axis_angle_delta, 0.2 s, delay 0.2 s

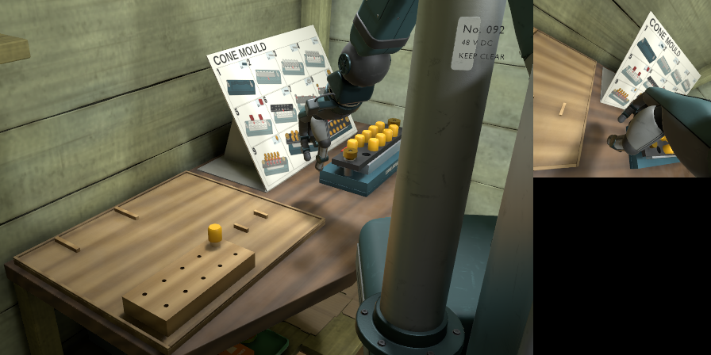R 485 259 112, 1 0 -100, 86 50 1, 16, tips 15 25 124, 15 69 125, 7 43 74. Base. Camera -421 262 515, 89 8 -44, 10 -100 1

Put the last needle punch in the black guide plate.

position: -8.5 6.8 -0.8; rotation: 0.00 0.04 1.00 12.0; gripper: 1.6; thumb: 0.0 0.1 0.0; index: 0.0 0.0 0.0; middle: -0.1 0.0 0.0
base: 0.0 0.0 0.0
